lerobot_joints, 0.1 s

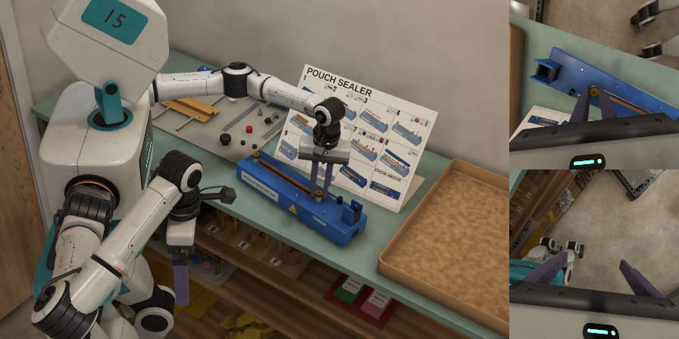R joints 162 78 -118 125 -53 115 -128, 260 -340 265, 0 0 -100, 0 -100 0, 128. L joints 91 16 -82 60 -93 97 125, 579 110 92, 0 0 -100, -99 16 0, 21. Torso joints 343. Base. Camera 362 -1222 1250, 2 77 -63, 100 0 3
{"right_j1.pos": 161.5, "right_j2.pos": 77.7, "right_j3.pos": -118.2, "right_j4.pos": 125.0, "right_j5.pos": -52.6, "right_j6.pos": 115.5, "right_j7.pos": -127.7, "right_grip.pos": 100, "left_j1.pos": 90.7, "left_j2.pos": 15.6, "left_j3.pos": -82.1, "left_j4.pos": 60.4, "left_j5.pos": -93.2, "left_j6.pos": 97.4, "left_j7.pos": 125.2, "left_grip.pos": 16, "t1.pos": 343.2, "forward.pos": 0.0, "left.pos": 0.0, "turn_left.pos": 0.0}

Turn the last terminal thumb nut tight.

{"right_j1.pos": 161.5, "right_j2.pos": 77.7, "right_j3.pos": -118.2, "right_j4.pos": 125.0, "right_j5.pos": -52.6, "right_j6.pos": 115.5, "right_j7.pos": -127.7, "right_grip.pos": 100, "left_j1.pos": 90.9, "left_j2.pos": 16.0, "left_j3.pos": -82.6, "left_j4.pos": 61.3, "left_j5.pos": -93.2, "left_j6.pos": 96.9, "left_j7.pos": 99.2, "left_grip.pos": 10, "t1.pos": 343.2, "forward.pos": 0.0, "left.pos": 0.0, "turn_left.pos": 0.0}
